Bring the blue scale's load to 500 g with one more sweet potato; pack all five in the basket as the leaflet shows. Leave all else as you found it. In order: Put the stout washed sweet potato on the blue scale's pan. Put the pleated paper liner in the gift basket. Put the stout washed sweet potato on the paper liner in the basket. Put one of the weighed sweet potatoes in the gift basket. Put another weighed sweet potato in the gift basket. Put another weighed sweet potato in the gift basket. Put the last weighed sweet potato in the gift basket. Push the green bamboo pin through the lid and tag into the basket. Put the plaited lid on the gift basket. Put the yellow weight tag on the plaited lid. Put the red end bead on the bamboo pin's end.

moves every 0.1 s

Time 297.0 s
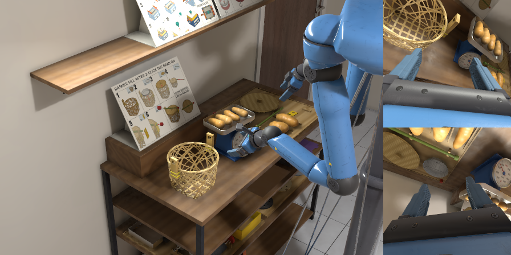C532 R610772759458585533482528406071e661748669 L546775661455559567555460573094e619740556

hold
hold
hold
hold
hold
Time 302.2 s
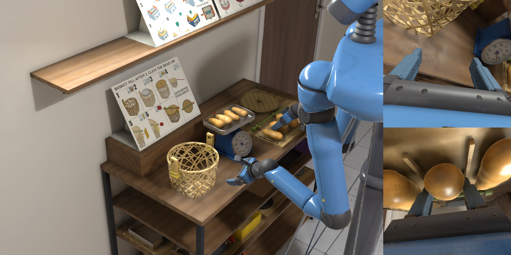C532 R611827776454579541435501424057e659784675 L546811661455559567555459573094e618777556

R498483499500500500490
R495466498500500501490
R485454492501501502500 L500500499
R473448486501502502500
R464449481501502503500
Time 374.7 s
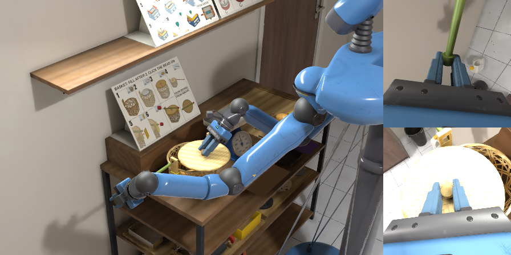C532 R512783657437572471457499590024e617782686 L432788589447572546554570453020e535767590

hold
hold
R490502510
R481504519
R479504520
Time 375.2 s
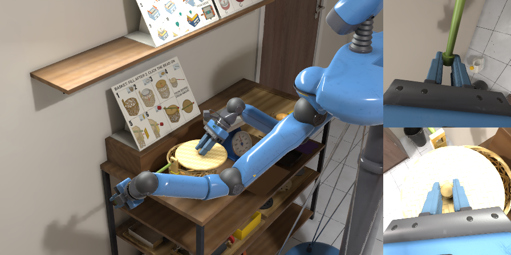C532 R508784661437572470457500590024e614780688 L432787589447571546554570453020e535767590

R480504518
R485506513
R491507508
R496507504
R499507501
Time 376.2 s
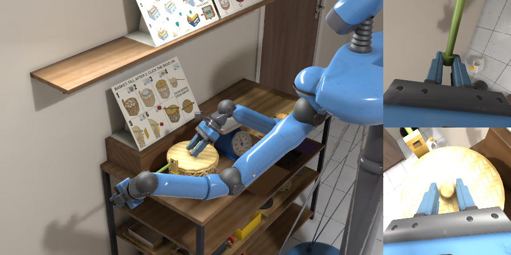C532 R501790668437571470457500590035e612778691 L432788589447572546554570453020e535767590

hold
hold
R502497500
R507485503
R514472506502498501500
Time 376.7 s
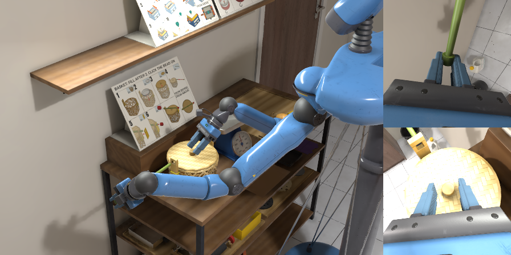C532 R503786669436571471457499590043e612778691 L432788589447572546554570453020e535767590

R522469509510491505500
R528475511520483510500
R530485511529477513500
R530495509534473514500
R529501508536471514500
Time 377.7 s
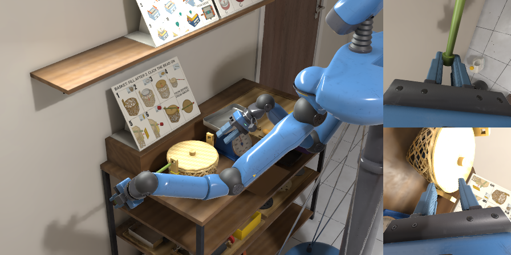C532 R532779677425566491437426477043e635794691 L432788589447572546554570453020e535767590

R525505507539475511500
R524505507539476510500
R521505506533480508500
R516504504525486506500
R508502502514493504500
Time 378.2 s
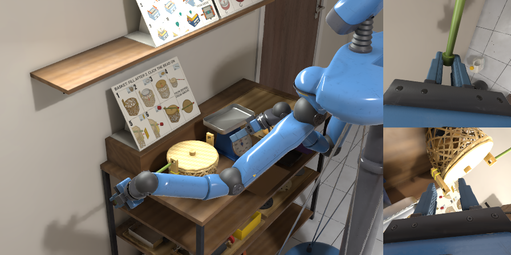C532 R545782680417556500471457415043e653800692 L432787589447571546554570453020e535767590

R502500500505498501500
hold
hold
L501500500501500501500
L504500500
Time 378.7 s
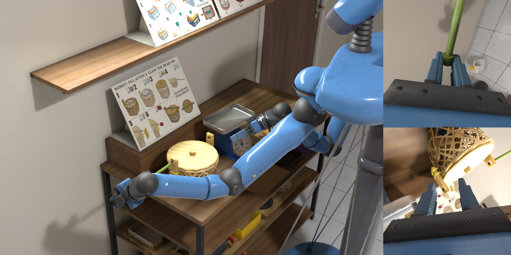C532 R545782680417556501471459414043e654801692 L432788589446571546554571454020e535767590

L507499505
L509499510
L509500512
L509500512
L506499508
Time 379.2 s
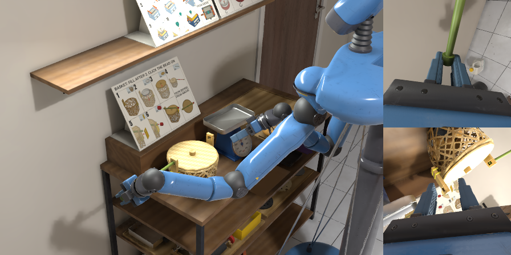C532 R545782680417556501471459414043e653800692 L437788594446571546554571454020e539773592

hold
hold
hold
hold
L510500512
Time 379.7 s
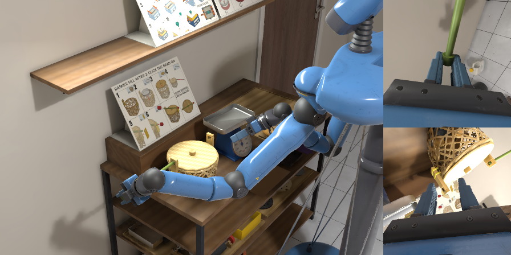C532 R545782679417556501471459414043e653800692 L437787595446571546553571454020e539773593

L520500525
L525500530
L525499531
L525500532501501500500
L525500531
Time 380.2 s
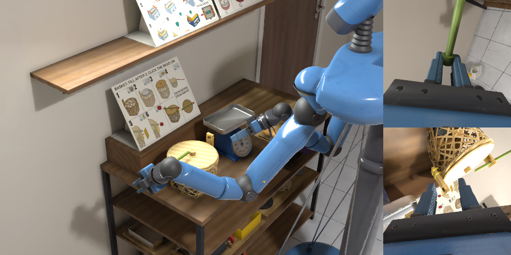C532 R545782680417556501471459414043e653800692 L452788611446570546553571454020e549784601

L525500531
L525500531
L526499531
L525499531
L523500529
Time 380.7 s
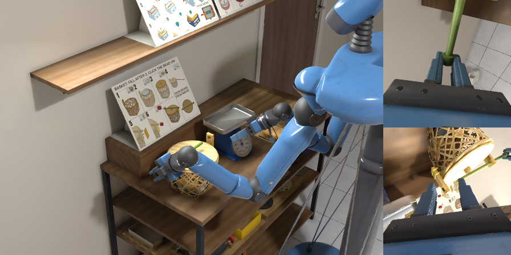C532 R545782680417556501471459414043e653800692 L465788626446570546553571454020e561793609

L520500525
L512500515
hold
hold
hold
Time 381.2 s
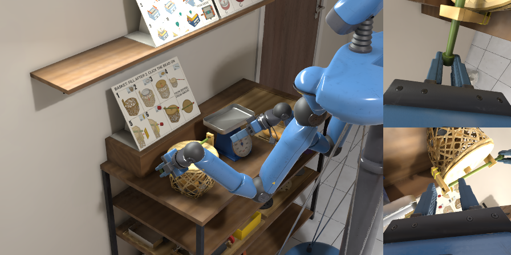C532 R545782679417556501471459414043e653800692 L470788633446570547553571454020e565795612

hold
R507501511494504499500 L502499501
R515503524488508497540 L504499503499500499500
R523505537482513495540 L506499506
R528506548476518494540 L506499508
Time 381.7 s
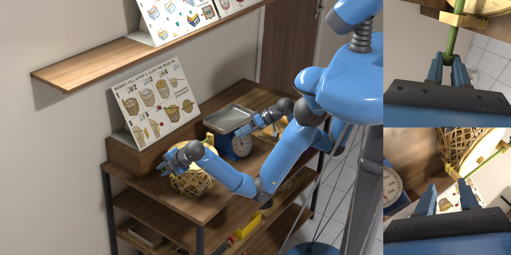C532 R553784692420560500457443430045e658802695 L472788635447571546554570453020e566795613

R532506554473521494540 L507499508
R533506555473523495534 L507499508
R533507555474524496500 L508499510
R534507555474524496500 L510500512
R534506555474524497500 L512500514
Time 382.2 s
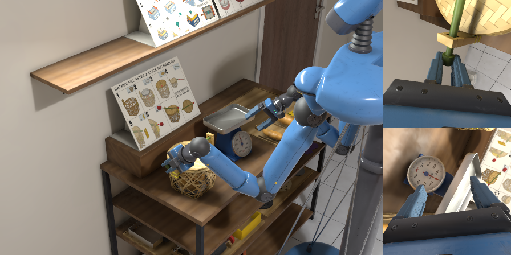C532 R572787722425566501434425491086e670803698 L477788640447571546554570453020e569797615

R535507556475525498500 L511499514
R537508555476526499500 L507499508
R538509553478527499500
R539512551479528499500
R541514551479529499500
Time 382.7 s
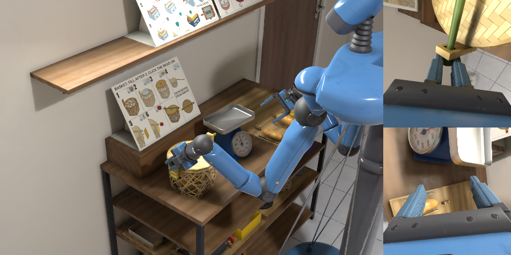C532 R594793750427568509447436556086e675803696 L479788643447571546554570453020e571798616

R542515551480529499500
R542516551481529500500
R542516550481529502500
R542516550481530503500
R542517550482530503500
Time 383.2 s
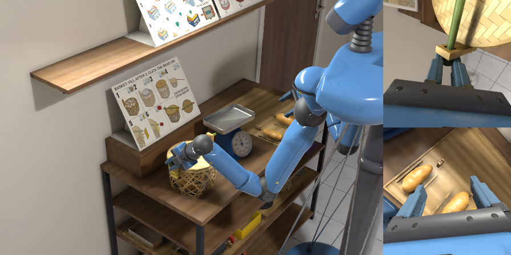C532 R619801777432570522493464593086e674803698 L479788643447571546554570453020e571798616

R542518550483530504500
R542520550484530505500
R541522549485530506500
R538525545487528506500
R533527539490525505500
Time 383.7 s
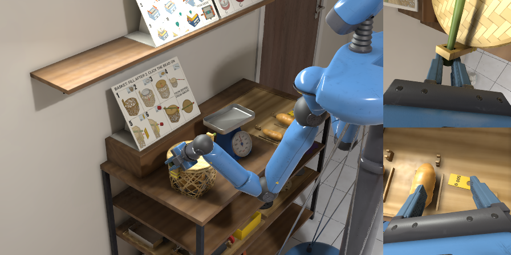C532 R641813802439571536546494588086e675803706 L479788643447571546554570453020e571798616

R524523528493519503500
R515516517497513502500
R507508508
R502503502500502500500
hold
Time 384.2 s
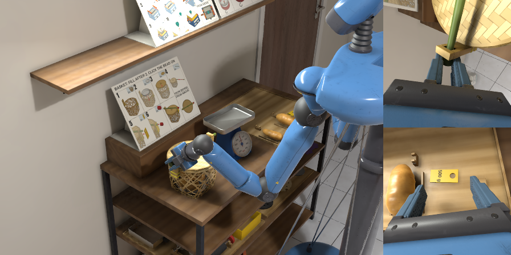C532 R647819808443571543560500580086e675802707 L479788643447571546554570453020e571798616

hold
R490502501500510499497
R481505502500518499500
R480511505500514500500
R483516510500506501500
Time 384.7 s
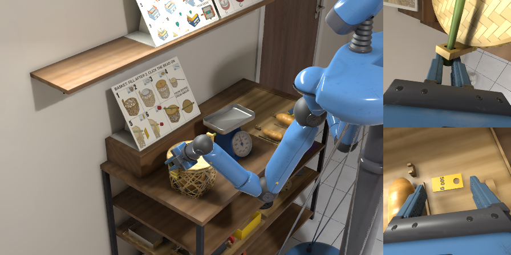C532 R640823810453571552574500567083e674803703 L479788643447571546554570453020e571798616

R486520513500502501500
R488519513
R492512509
R496505504
hold
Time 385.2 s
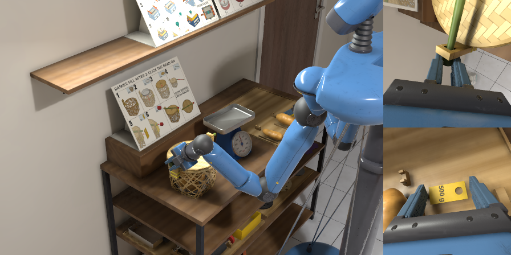C532 R636830815453571553575500566083e673802706 L479788643447571546554570453020e571797616

R499503501500500500479
hold
R500503500
hold
hold
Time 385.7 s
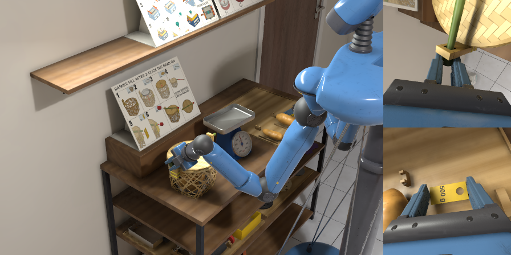C532 R636829815453571553575500566073e673802706 L479788643447571546554570453020e571798616

hold
R500500500500500499490
R499486499500498498490
R496469496502494497500
R488459488506485493500
R479457479510475488500
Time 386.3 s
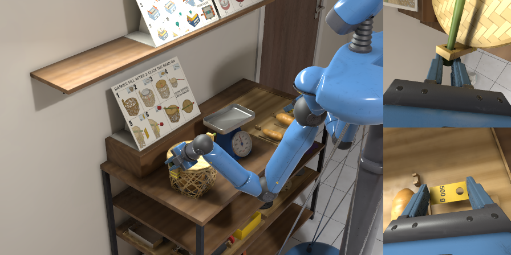C532 R633818813452571551566492574073e673802708 L479788643447571546554570453020e571798616

R472462472514467485500
R467469467516462483500
R465473465518459484500
R465476464519458485500
R465478463519458486500
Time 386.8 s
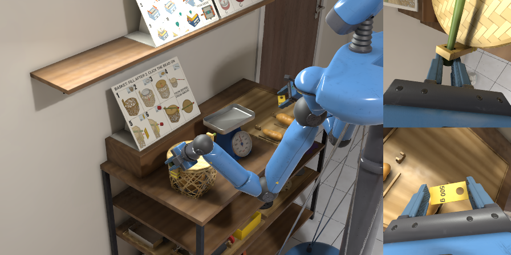C532 R615801796444575536496454589073e669802712 L479788643447571546554570453020e571798616

R465478463520458488500
R465479464520458490500
R465479464520458491500
R465479463521458493500
R465479463522457495500
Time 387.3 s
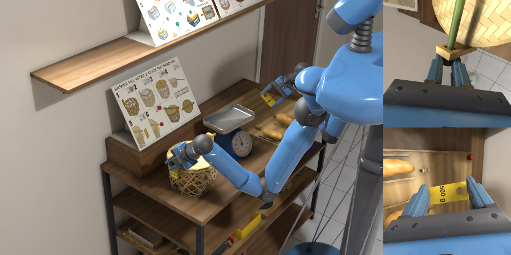C532 R595789776438576518431436534073e661800717 L479788643447571546554570453020e571798616

R465480463522458497500
R464481464523458499500
R464482464523459501500
R464482463523459503500
R464485462523459504500
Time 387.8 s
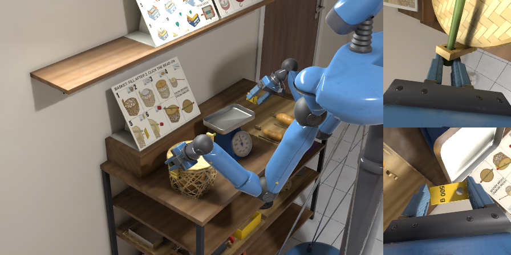C532 R576780758434575502433441455073e650796720 L479788643447571546554570453020e571798616

R464489461522459505500
R463492459521459505500
R462496457519458505500
R462499456516458506500
R463501455514458507500
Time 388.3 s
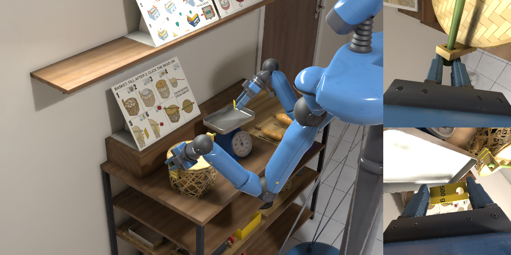C532 R552775733437573474506471404073e635791720 L479788643447571546554570453020e571798616

R463503455513458509500
R462507455512459510500
R464514456509464511500
R468521460506470511500
R477526471503482508500
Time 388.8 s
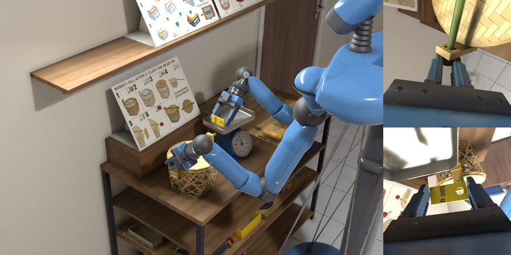C532 R531782709453571448572497431073e621783716 L479788643447571546554570453020e571798616

R486527484501494503500
R494517494500499501500
R499506499
hold
hold
